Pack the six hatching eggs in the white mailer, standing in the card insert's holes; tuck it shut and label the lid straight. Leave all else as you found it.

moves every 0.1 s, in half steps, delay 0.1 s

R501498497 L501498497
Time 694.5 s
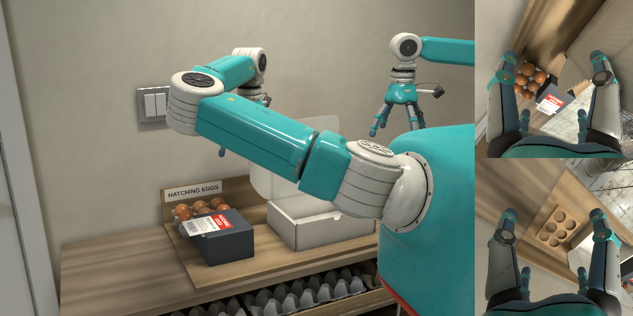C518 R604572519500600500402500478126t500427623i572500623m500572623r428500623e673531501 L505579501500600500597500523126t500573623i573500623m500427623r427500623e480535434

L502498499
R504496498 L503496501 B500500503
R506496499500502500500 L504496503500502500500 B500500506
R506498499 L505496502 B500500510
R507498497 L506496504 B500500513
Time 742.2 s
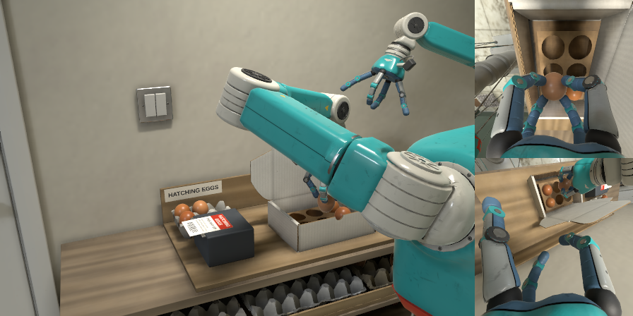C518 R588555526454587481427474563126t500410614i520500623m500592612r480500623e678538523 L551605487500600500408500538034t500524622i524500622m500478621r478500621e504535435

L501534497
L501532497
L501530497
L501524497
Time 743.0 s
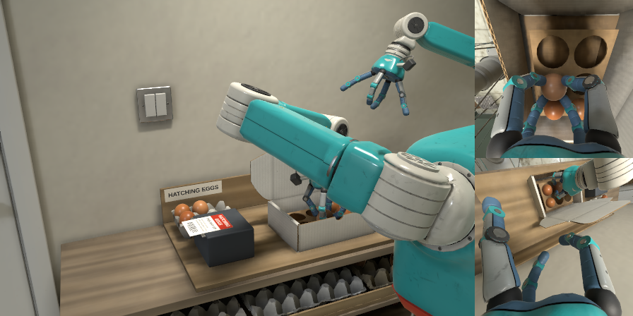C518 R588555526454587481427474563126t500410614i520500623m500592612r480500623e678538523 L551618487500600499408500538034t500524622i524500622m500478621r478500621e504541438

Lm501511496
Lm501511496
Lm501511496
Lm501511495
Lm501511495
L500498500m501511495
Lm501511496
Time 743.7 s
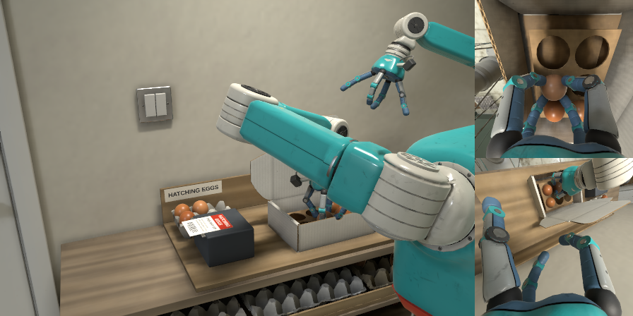C518 R588555526454587481427474563126t500410614i520500623m500592612r480500623e678538523 L551618486500600500408500538034t500525622i524500622m500478621r478500621e503542438

Lm501511496
Lm501511496
Lm501511495
Lt500497499i494500498m501506498r505500498
Lt500501500i499500500m500501500r501500500
Lt500502500i501500500m500499500r499500500
Lt500503500i503500500m500497500r497500500
Lt500503500i504500500m500496500r496500500
Lt500503500
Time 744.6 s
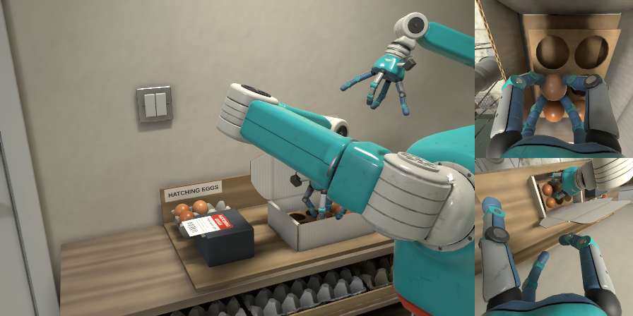C518 R588555526454587481427474563126t500410614i520500623m500592612r480500623e678538523 L551618487500600500408500538039t500527622i527500622m500475622r476500621e503542438

L501498497m500496500r496500500
Lt500502501i502500501m500496501r496500501
Lt500502501i503500501m500496501r496500501
Lt500502501m500496501r496500501
L501488497r497500501
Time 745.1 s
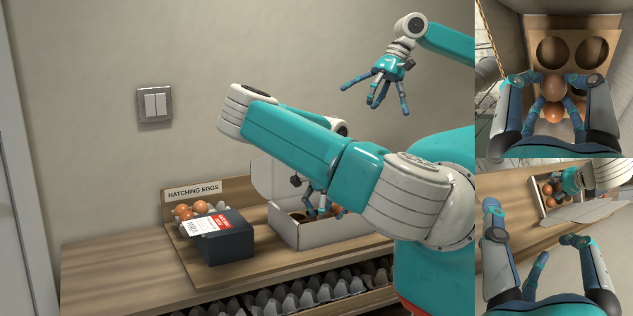C518 R588555526454587481427474563126t500410614i520500623m500592612r480500623e678538523 L551619487500600500408500538047t500531623i530500623m500470622r471500622e503542438

L501470497t500502500
L491454495i501500500
L475444485t500501500
L450448475
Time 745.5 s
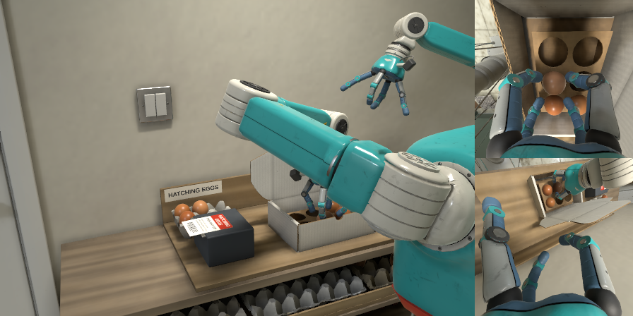C518 R588555526454587481427474563126t500410614i520500623m500592612r480500623e678538523 L550613486500600500408500539051t500533623i532500623m500468623r468500623e503539436

L426464464501500502500
L412474460
L408478460
L406478465503500501500
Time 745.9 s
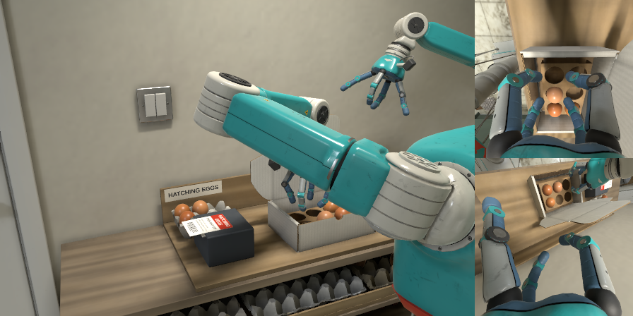C518 R588555526454587481427474563126t500410614i520500623m500592612r480500623e678538523 L535605479499600500408499538052t500533623i532500623m500468623r468500623e493535423

L404480470
L402482480e474496440
L404484493
L402486509501502502500
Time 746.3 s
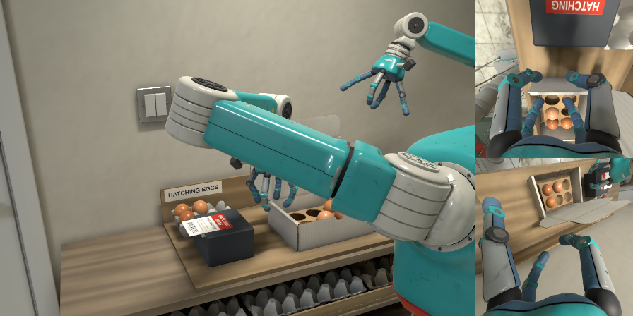C518 R588555526454587481427474563126t500410614i520500623m500592612r480500623e678538523 L514601473499600502408499538052t500533623i532500623m500468623r468500623e485534408

L405492523
L411498540
L418504556501500502500
L430508567
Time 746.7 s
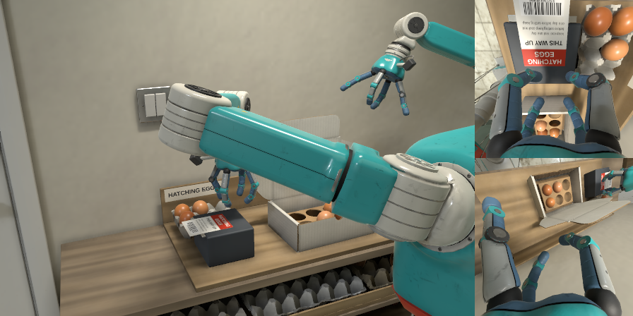C518 R588555525454587481427474563126t500410614i520500623m500592612r480500623e678538523 L492600478499600502408498539052t500533623i532500623m500468623r468500623e483537406

L435510573503500501500
L443512576504500503500
L451514570
L465518552
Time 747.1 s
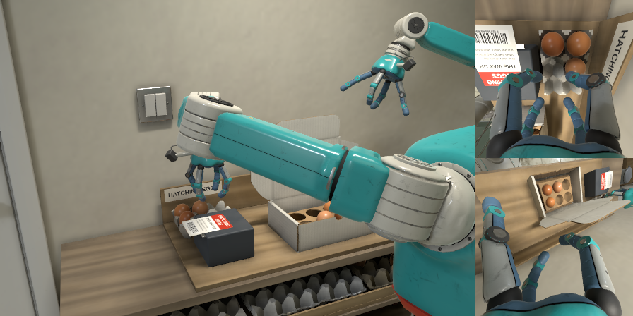C518 R588555526454587481427474563126t500410614i520500623m500592612r480500623e678538523 L477603493498600503408497540052t500533623i532500623m500468623r468500623e488543421

L482522528503500501500
L494518510
L498508501
hold
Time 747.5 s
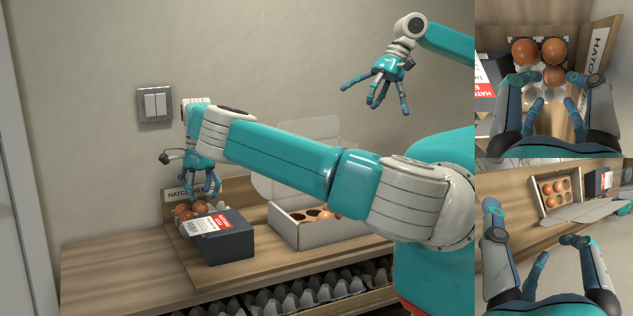C518 R588555526454587481427474563126t500410614i520500623m500592612r480500623e678538523 L472608501498600504408497540052t500533623i532500623m500468623r468500623e494549430

hold
hold
hold
hold
hold
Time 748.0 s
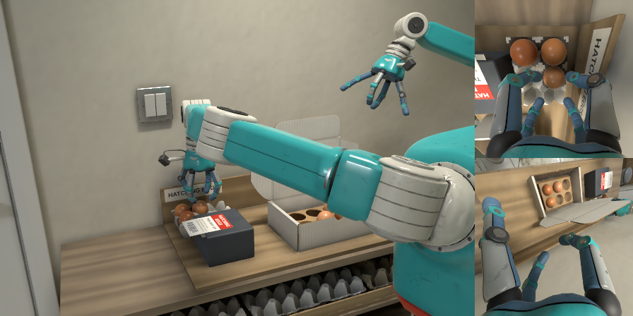C518 R588555526454587481427474563126t500410614i520500623m500592612r480500623e678538523 L472608501498600504408496540052t500533623i532500623m500468623r468500623e494549430

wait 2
L502506499
L500518500500498500500
L500524500
L500524500
L500520500
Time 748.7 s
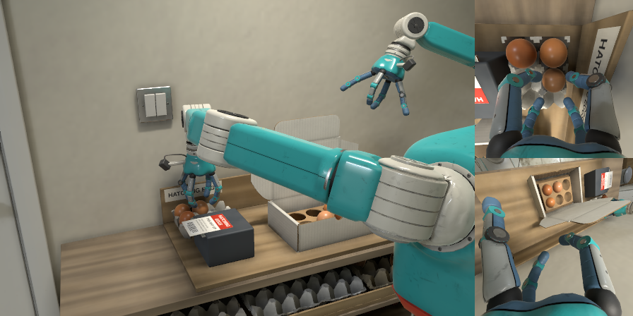C518 R588555526454587481427474563126t500410614i520500623m500592612r480500623e678538523 L472612502498600504408496539052t500533623i532500623m500468623r468500623e494551431

L499514498
L502506499
L502500499
hold
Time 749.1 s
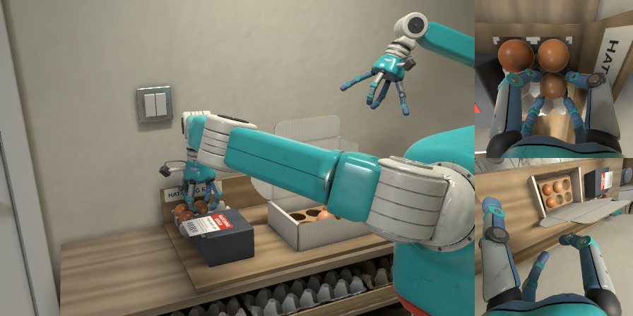C518 R588555526454587481427474563126t500410614i520500623m500592612r480500623e678538523 L472615502498600504408496539052t500533623i532500623m500468623r468500623e494553431

hold
L501502497m500499501
L501504497
Li501500501m500498501
R499498498
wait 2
Lt500496500i496500500m500503500r504500500
Lt500489500i490500500m500510500r510500500
Lt500497499i494500499m500505499r505500499
